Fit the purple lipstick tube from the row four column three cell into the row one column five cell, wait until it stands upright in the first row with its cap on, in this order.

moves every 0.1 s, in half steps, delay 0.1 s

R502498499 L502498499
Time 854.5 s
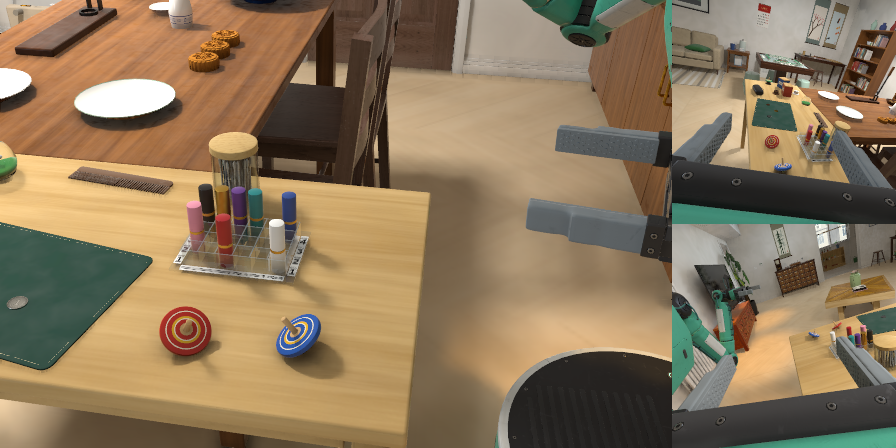C534 R545568533478507403403513522110e636611602 L541569357409507541541497591110e619649361

L497500503499500498500
L489504509499500496494
L472512523497498490500
L452518536495496484493
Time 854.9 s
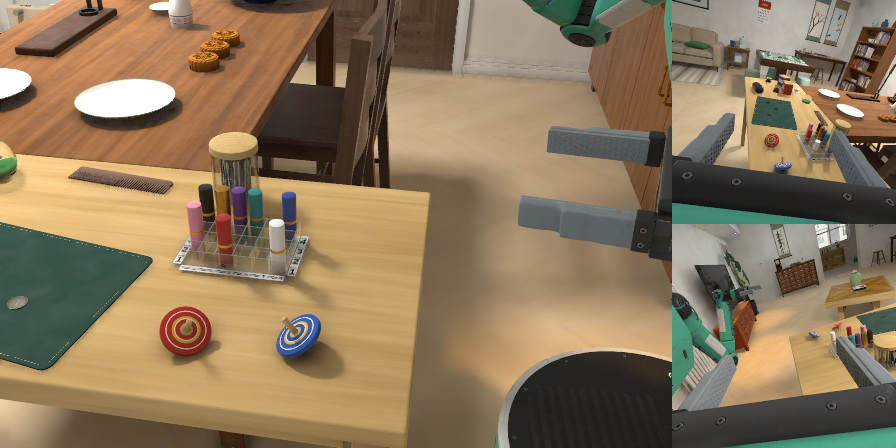C534 R545568533478507403403513522110e636611602 L540569358409508541541496591104e618648360

L440522549494496479500
L431526561493496475493e453482474
L429530568490496472500e439476475
L430530573490494472494e430472477
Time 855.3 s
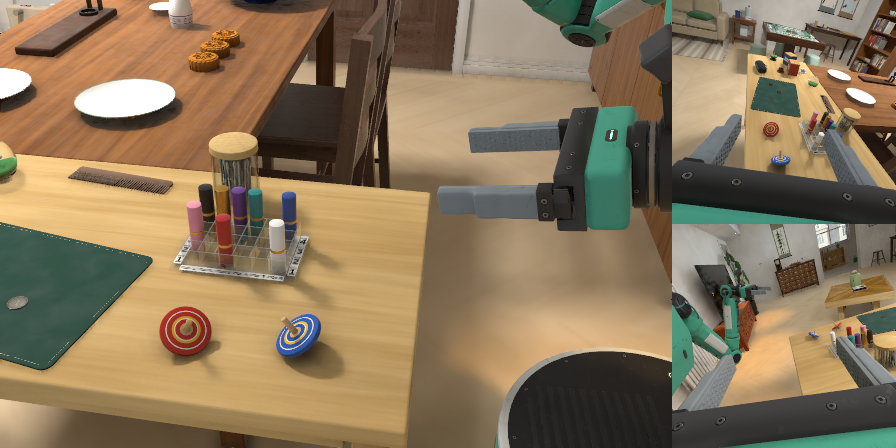C534 R545568533478507403403513523110e636611602 L525575370411526538538494593090e612646356

L433530573490494472500e424470482
L436530573490496472493e416468492
L437530577490496472500
L439530581491496474493e416456492
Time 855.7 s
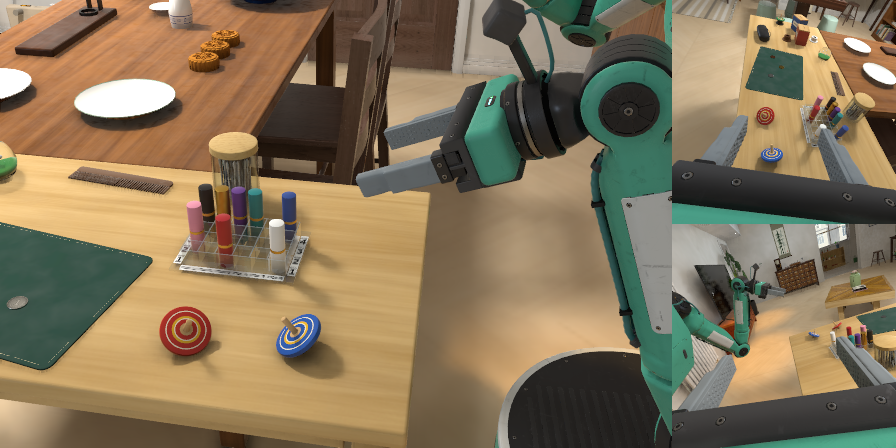C534 R545568533478507403403513523110e636611602 L510582386418547532533494594077e596639353

L442530581491496474500e421438466
L442532578490494472494e419424458
L445532578490494472500e413418470
L446532580491496474493e413420488
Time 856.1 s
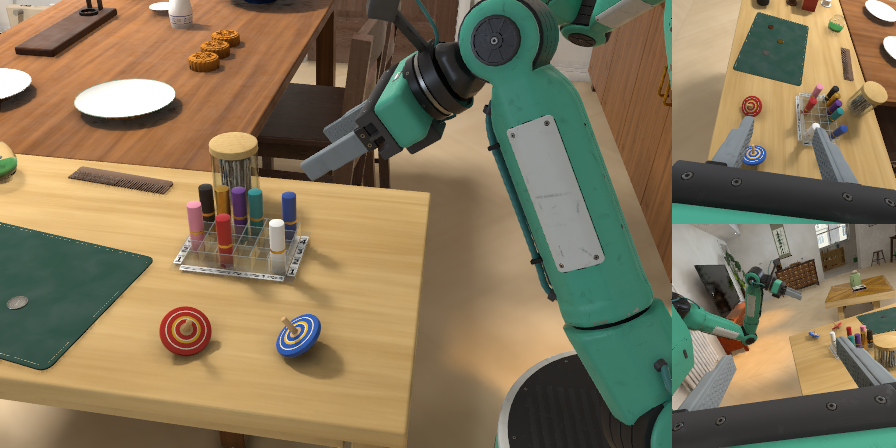C534 R545568533478507403403513523110e636611602 L498588402426562526529494596064e578627348

L449534580493496472500e414422506
L451536582493496472493e414422521
L452536580493496472500e419424533
L452536580491496474494e424434552
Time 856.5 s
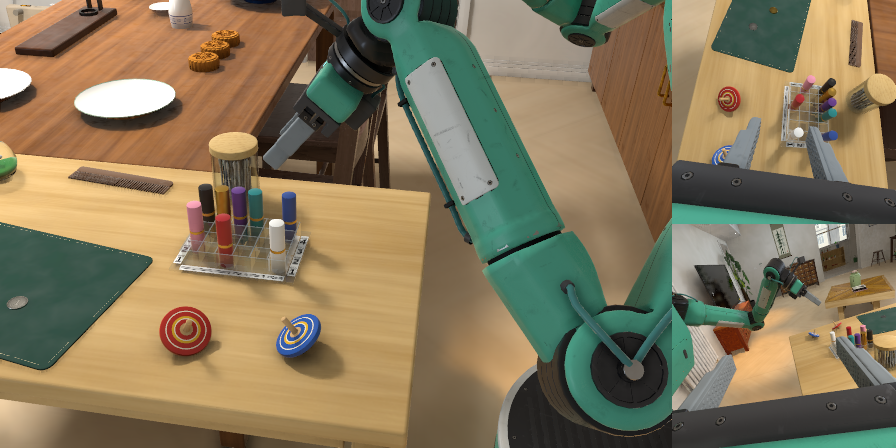C534 R545568533478507403403513523110e636611602 L485597422442579518524495597050e560611348

L455538581491496474500e432448568
L458544581493496472493e437450575
L459548580493494472500e446462586
L461552576491496474500
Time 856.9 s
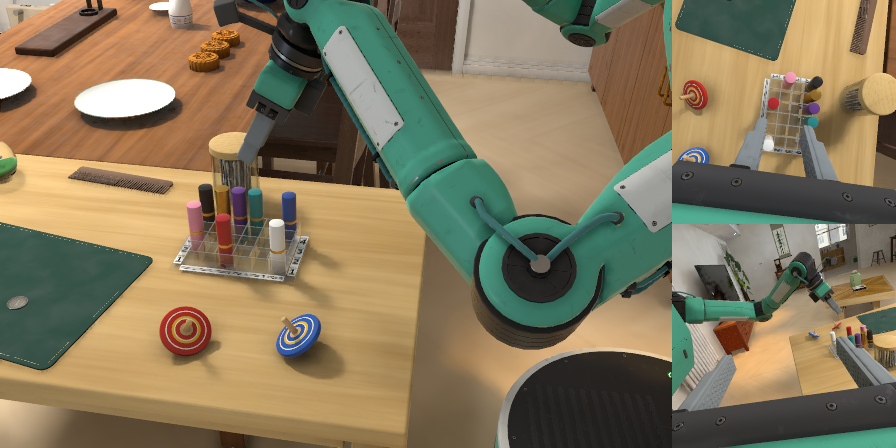C534 R545568533478506403403513523110e636611602 L475607439459591511520497598037e545598361

L468554565493496475500
L476552550494496479500
L486540530497498487500
L494526515498500491500
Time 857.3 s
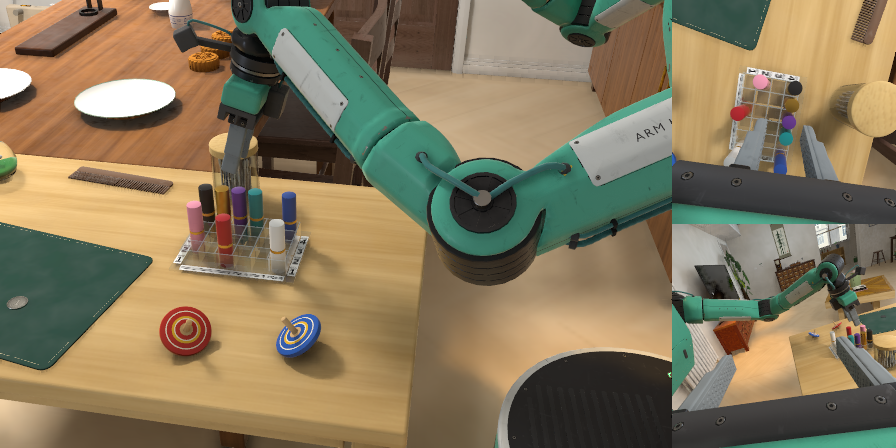C534 R545568533478506403403513522110e636611602 L469618452475597504517500599037e538595379

L498512504
R503498497 L501504502
hold
hold
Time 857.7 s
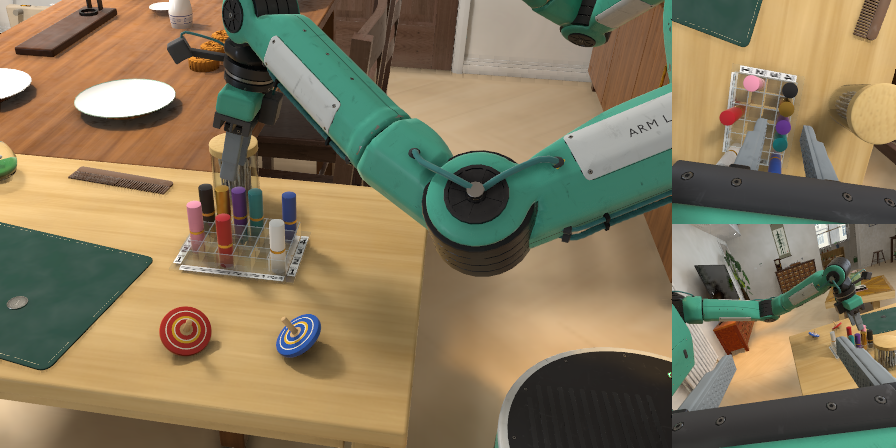C534 R545568533478506403403513523110e636611602 L468621453478597504517500599037e538595383

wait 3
L502496496
hold
hold
L503502497
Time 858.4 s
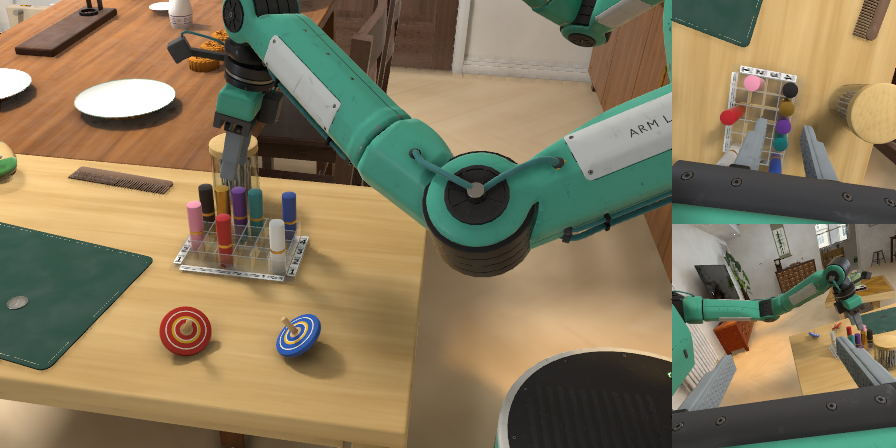C534 R545568533478506403403513523110e636611602 L468621453478597504517500599037e538595383

L504520499
L506542501502500499500
L506556501
L503558497
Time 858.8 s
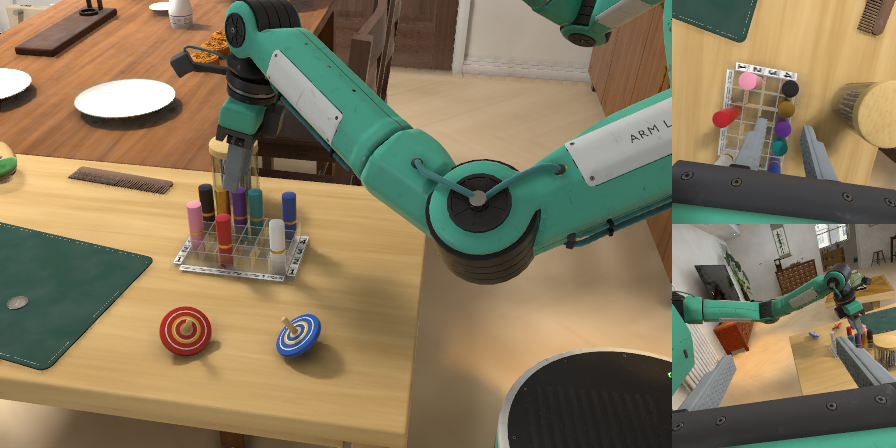C534 R545568533478506403403513522110e636611602 L469627453479598504517500599037e539597383

L502552496
L502544496
L502530499
L502520499500500500500
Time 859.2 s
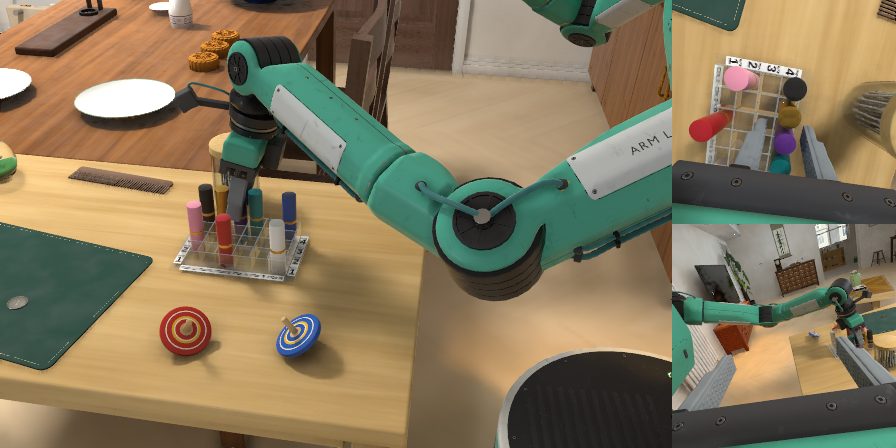C534 R545568533478506403403513523110e636611602 L469637453479598504517499599037e541601382

hold
L502502499
L502498499
hold
L502498499500500500478
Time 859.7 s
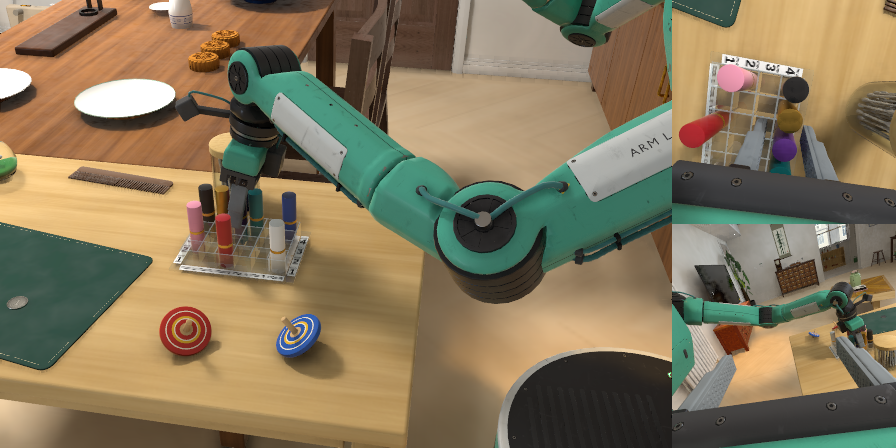C534 R545568533478506403403513522110e636611602 L469640453479598504517500599037e542602382

hold
hold
hold
L503496497
L503490497500500500494
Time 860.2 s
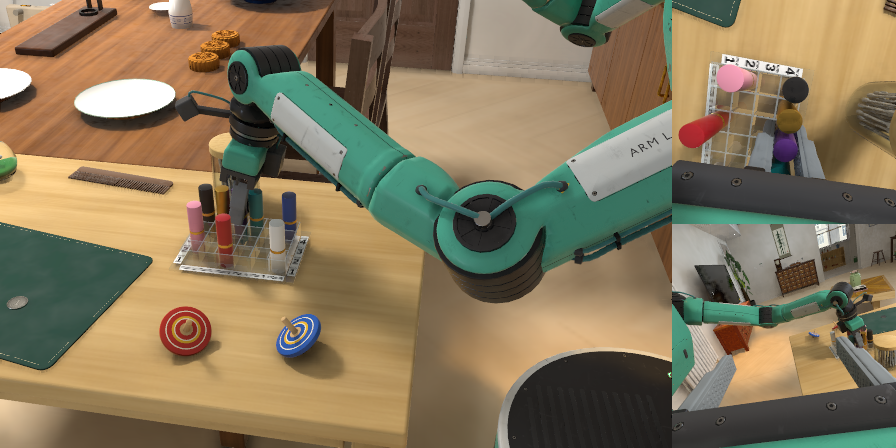C534 R545568533478506403403513522110e636611602 L469640453479598504517500599020e541602382

L500482497
L500468497
L502454499e492488506
L502436499
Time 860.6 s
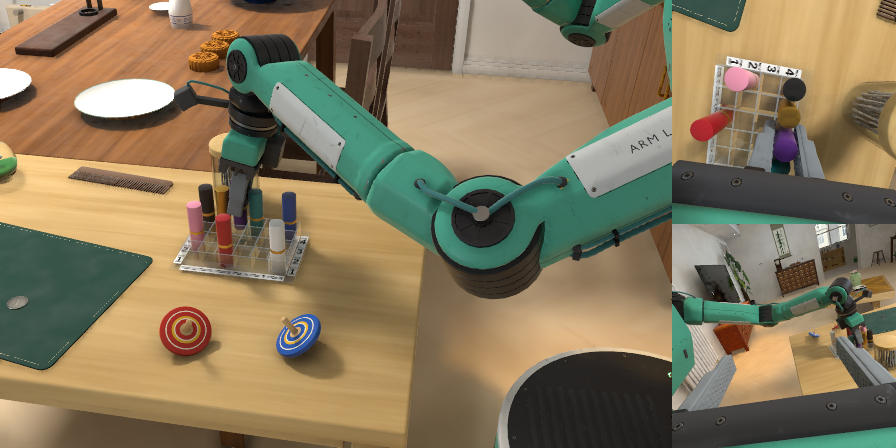C534 R545568533478506403403513522110e636611602 L469636453479598504517500599020e541601382

L503422497
L503414495
L505422488
L516446463e494470464
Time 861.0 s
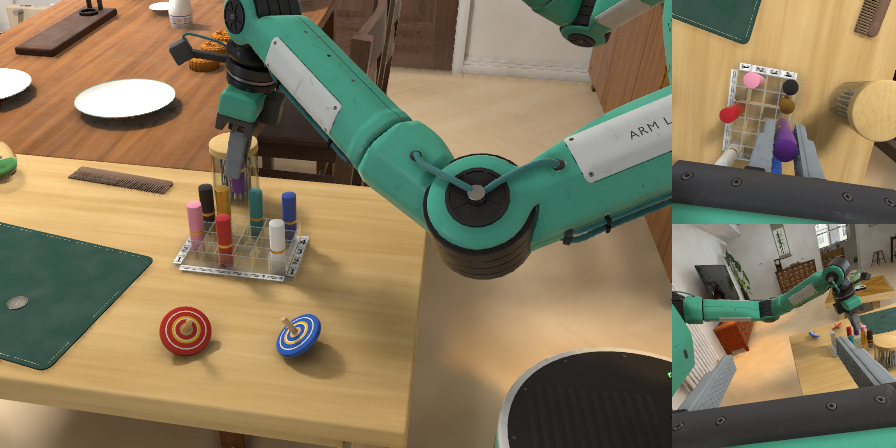C534 R545568533478506403403513522110e636611602 L469619453479598504517500599020e538595382

L527476439e507484432
L531506428
L530530432
L525552446
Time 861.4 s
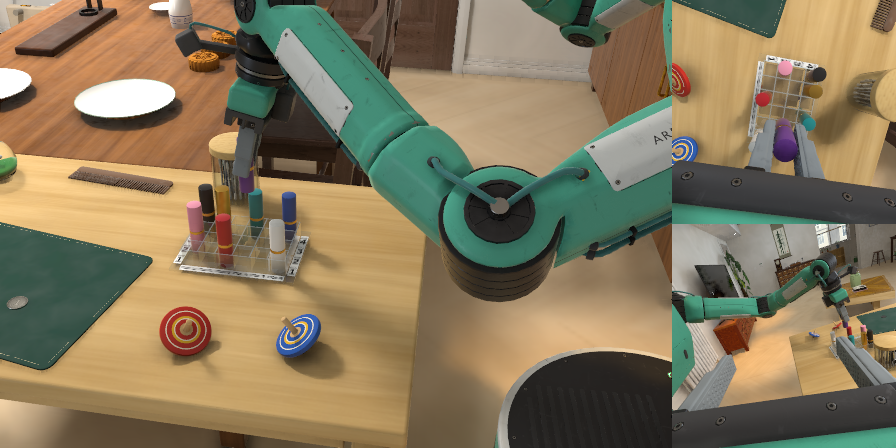C534 R545568533478506403403513522110e636611602 L474616441478598504517500599020e539592371

L517562460
L511562476
L505550488
L505534496
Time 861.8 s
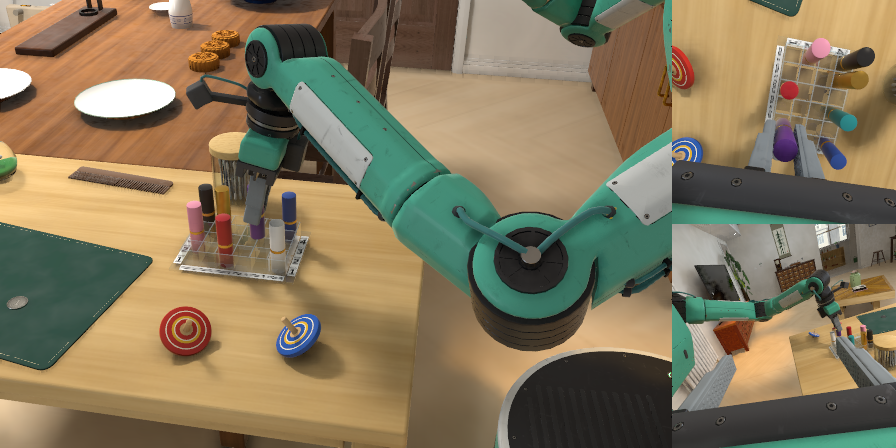C534 R545568533478506403403513523110e636611602 L477629434479598504517500599020e545598362

L502520499
L502508499
hold
hold
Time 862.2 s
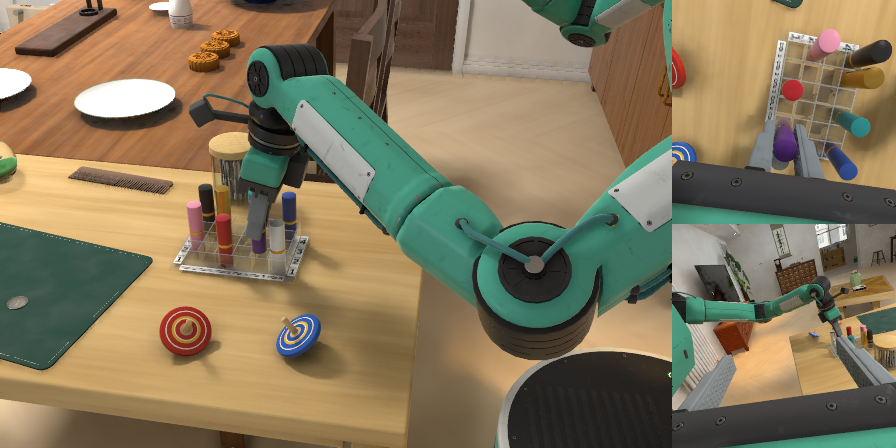C534 R545568533478506403403513523110e636611602 L477633434479598504517500599020e546600361

L502500499
L504502499
L504504499
L503506497
L502508499
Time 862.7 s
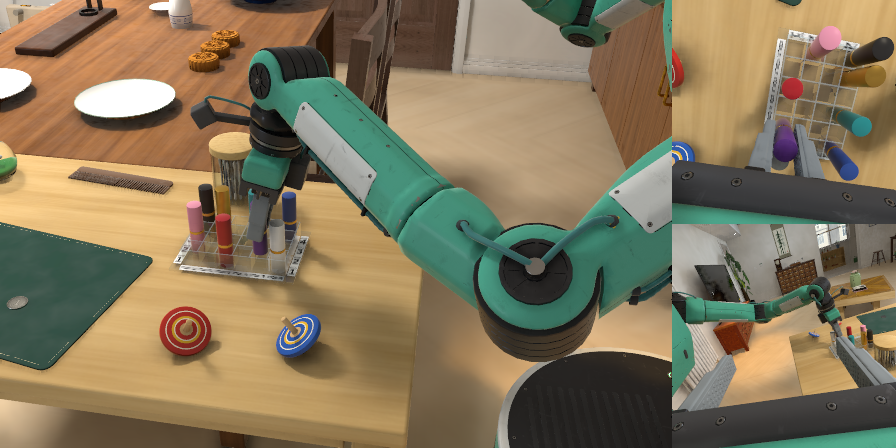C534 R545568533478506403403513522110e636611602 L478634434479598504517500599020e547601361

L502508499
L502508499
L502508499
L502508499
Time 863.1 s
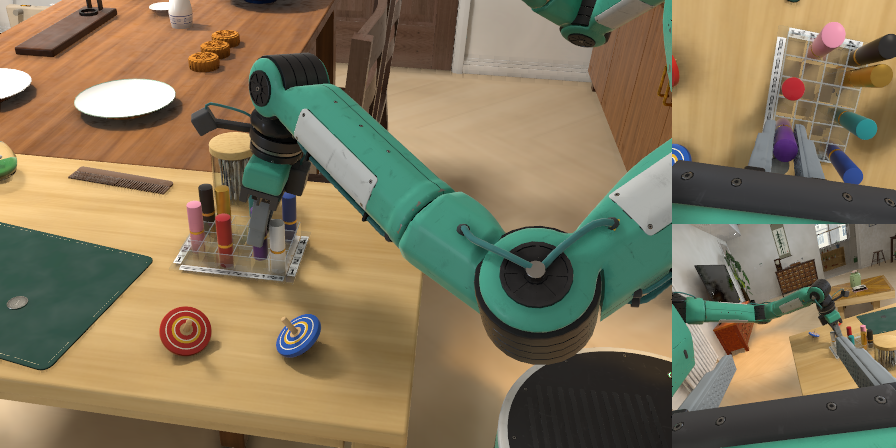C534 R545568533478506403403513522110e636611602 L478636434479598504517500599020e547602361

L502508499
L502510499
L502510499
L502508499
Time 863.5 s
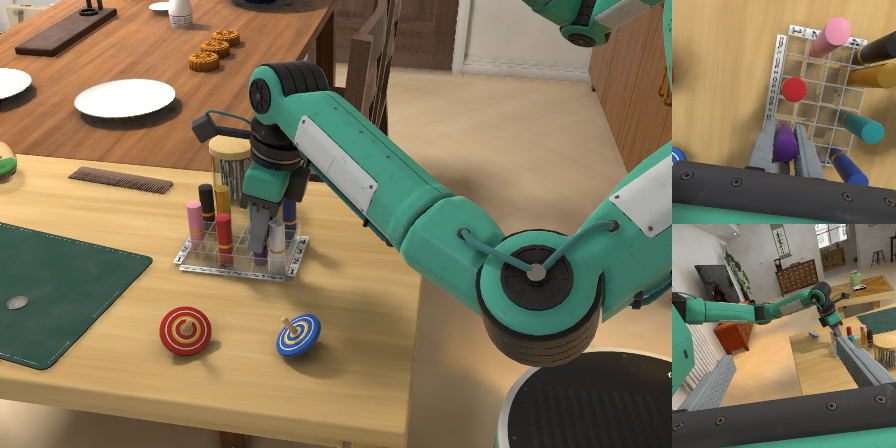C534 R545568533478506403403513522110e636611602 L478638434479598504517500599020e547602361

L503508497
L503506497
hold
L502500499
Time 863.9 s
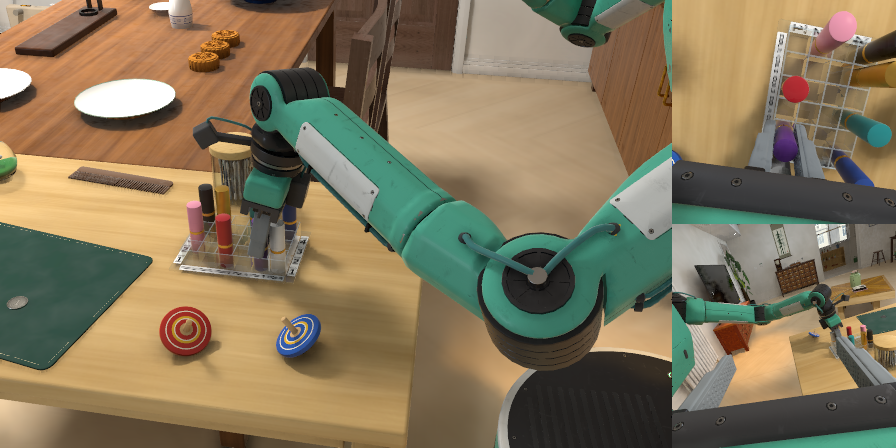C534 R545568533478506403403513522110e636611602 L478640434479598504517500599020e548603361

hold
hold
L502500499500500500517
hold
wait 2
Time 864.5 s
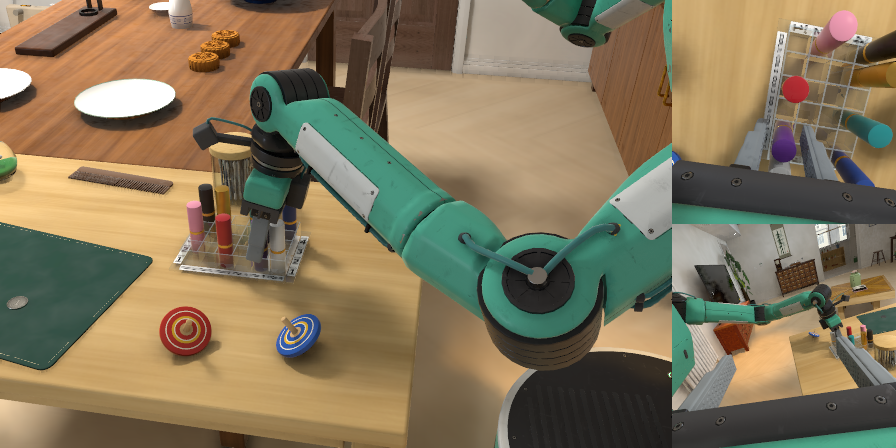C534 R545568533478506403403513522110e636611602 L478640434479598504517500599037e548603361

L502492499
L502484499
L502466499
L502448499
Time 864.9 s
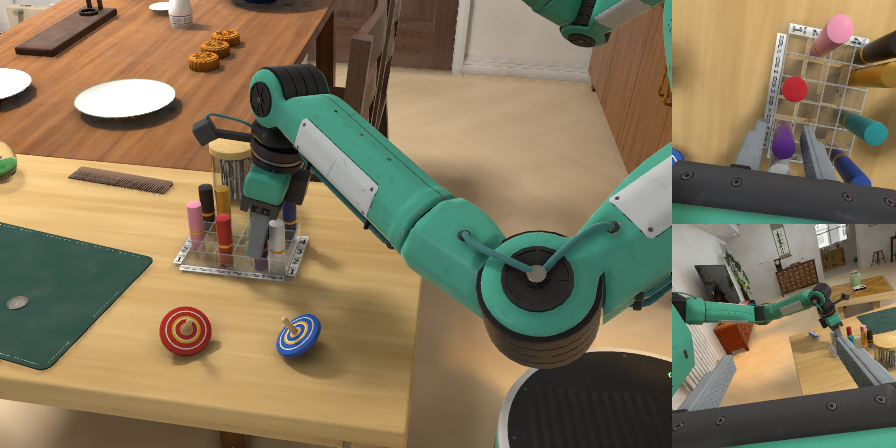C534 R545568533478506403403513522110e636611602 L478638434479598504517500599037e548603361

L502430499
L502418499
L509412498503500503533
L517414496504500507500e494480492
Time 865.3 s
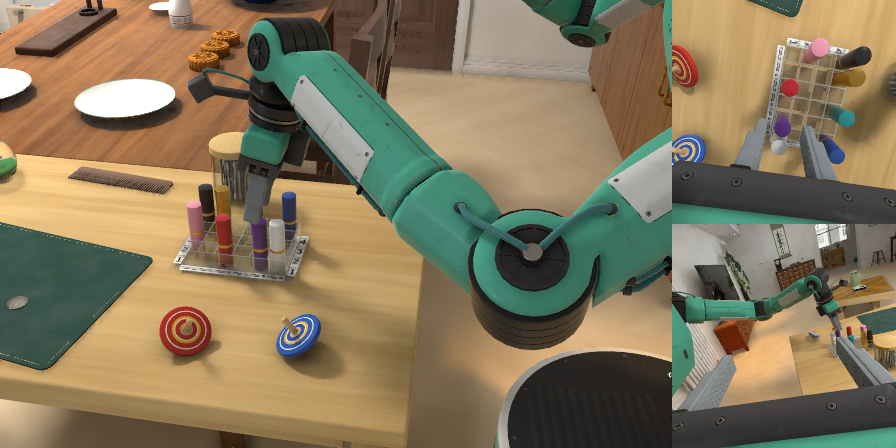C534 R545568533478506403403513522110e636611602 L478623434478598504517500599037e545597361

L529418492506500511540e502482477
L544426487506500511537e504464458
L551436484506500511530e509464451
L553450483505500509500e511464450
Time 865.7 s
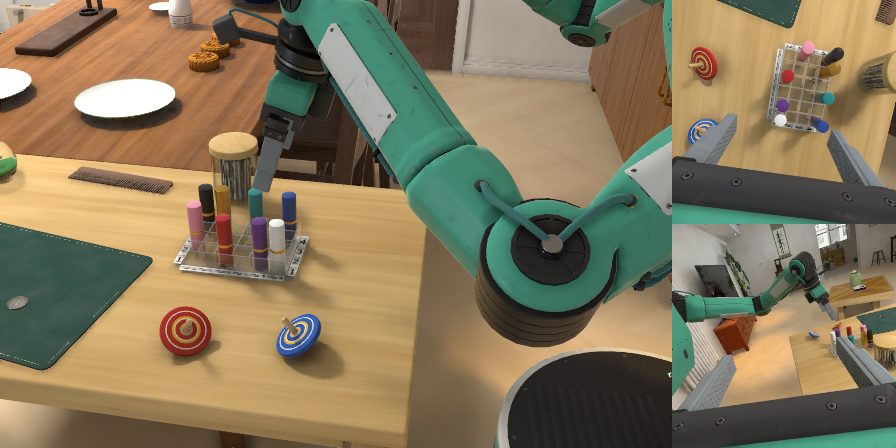C534 R545568533478506403403513522110e636611602 L485606432471595508517497598109e545591355

L545466486504500507500e511468457
L531478490504500505500
L517490496
L507496496
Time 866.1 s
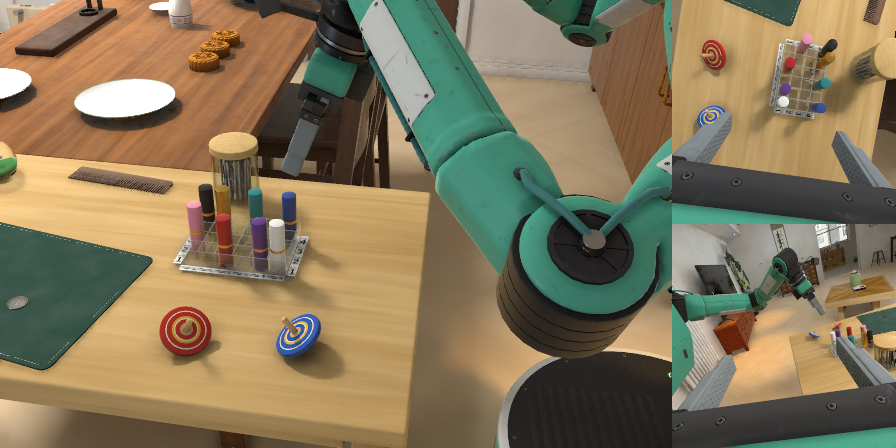C534 R546568533478506403403513522110e636611602 L493600430466593511517495598110e547585346

L503498497
hold
hold
hold
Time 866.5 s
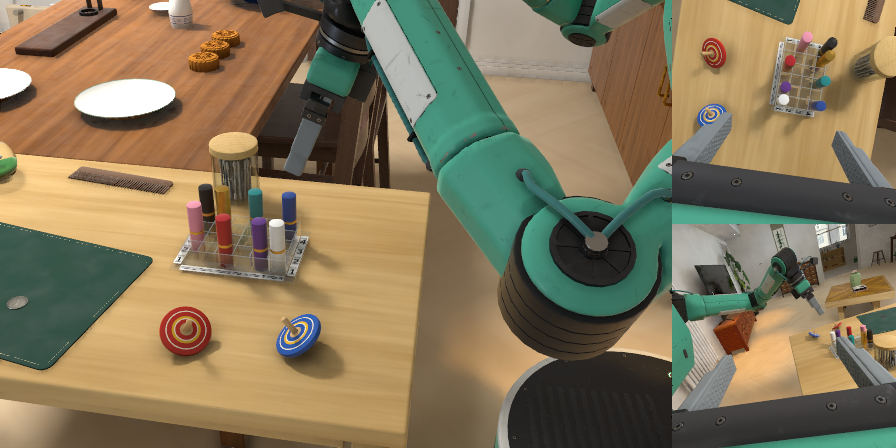C534 R545568533478506403403513522110e636611602 L494600429466594511517495598110e547585346

hold
hold
hold
hold
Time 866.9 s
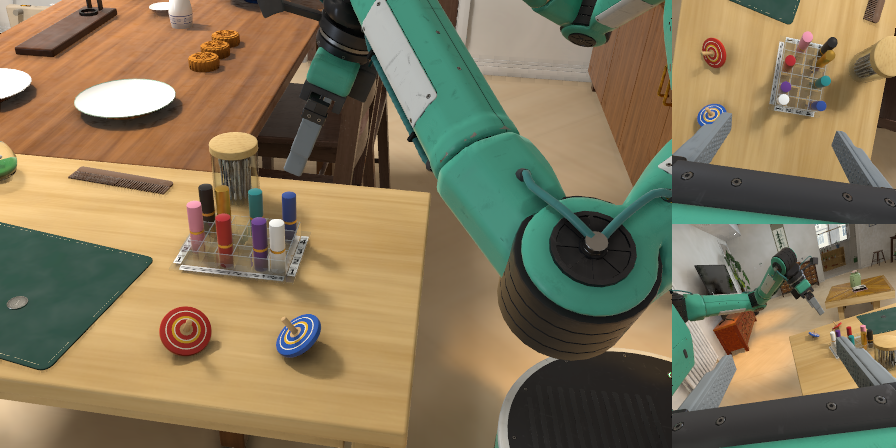C534 R545568533478506403403513522110e636611602 L494600429466594510517495598110e547585346

hold
hold
hold
hold
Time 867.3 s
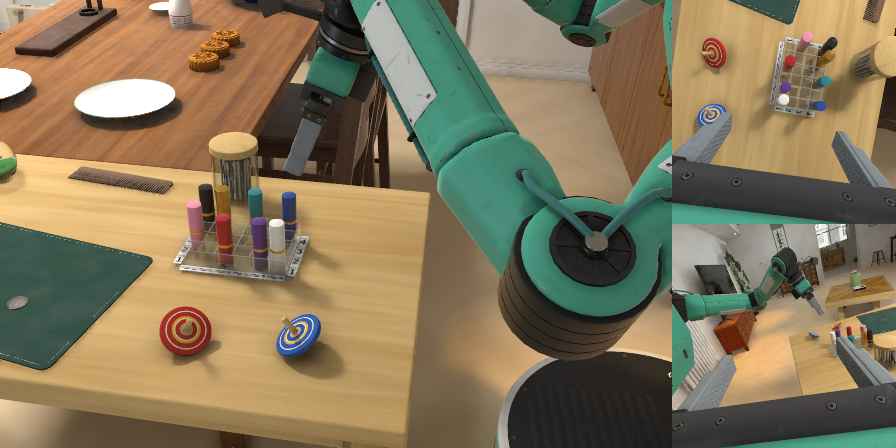C534 R545568533478506403403513523110e636611602 L493600429466594510517495598110e547585346

hold
hold
hold
hold
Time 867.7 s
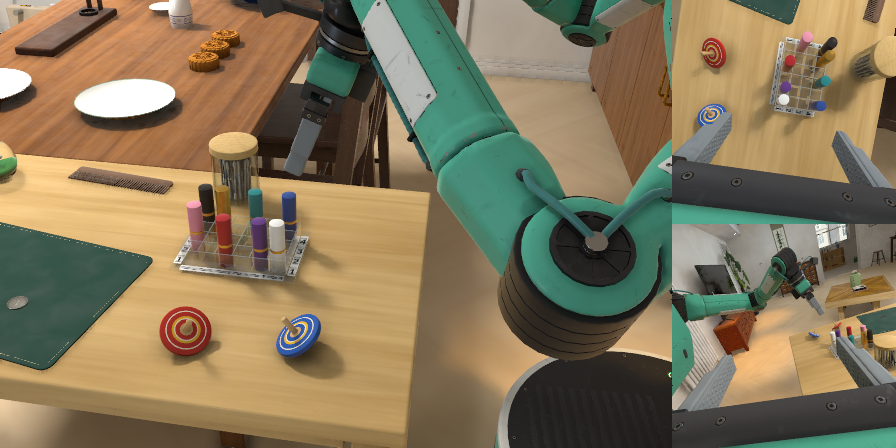C534 R545568533478506403403513523110e636611602 L494600429466594510517495598110e547585346

done
